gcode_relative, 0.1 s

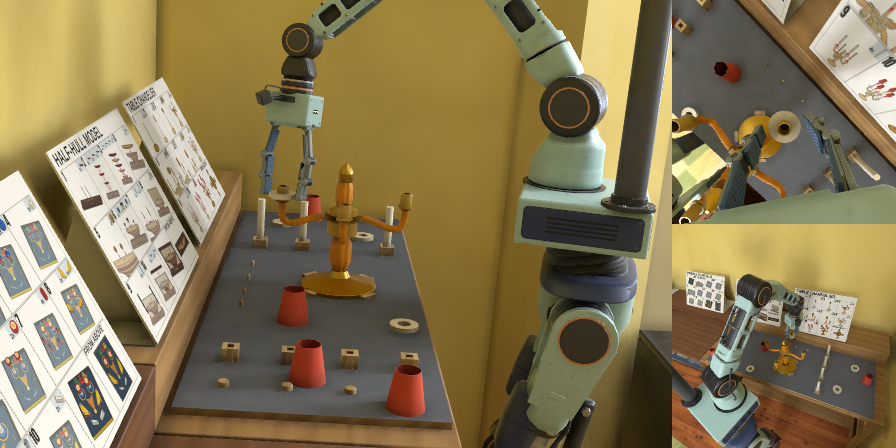R 554 41 1009, 4 15 -99, 97 -24 0, 68. Base. Camera 8 1759 1418, 24 -94 -26, -96 -26 6

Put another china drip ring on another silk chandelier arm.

G91 G1 X1.2 Y-3.0 Z5.2
